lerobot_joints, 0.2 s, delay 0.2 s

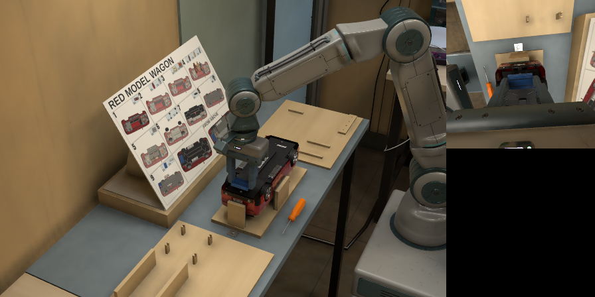R joints -15 15 19 103 -5 63 -55, 456 234 131, 1 0 -100, 100 0 1, 43. Torso joints 369. Camera -48 1219 983, 40 -72 -57, -88 -48 -2
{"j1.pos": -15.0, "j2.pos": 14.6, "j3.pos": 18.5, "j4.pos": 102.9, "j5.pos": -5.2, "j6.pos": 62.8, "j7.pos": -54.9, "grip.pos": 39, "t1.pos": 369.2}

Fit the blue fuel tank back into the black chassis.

{"j1.pos": -14.9, "j2.pos": 14.7, "j3.pos": 18.4, "j4.pos": 103.4, "j5.pos": -5.4, "j6.pos": 62.2, "j7.pos": -54.9, "grip.pos": 30, "t1.pos": 369.2}
